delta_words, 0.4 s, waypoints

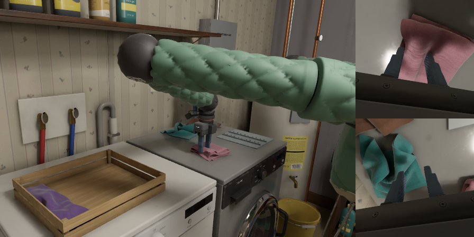R 122 347 1350, 0 100 0, 75 0 -67, 35. L 131 418 1083, 0 100 -1, 66 1 75, 39. Base. Camera 449, 1 26 97, 100 -4 0

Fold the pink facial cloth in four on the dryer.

R away 1 tipaway 0 L left 5 down 2 near 6 tipaway 0 open 8 B500500500
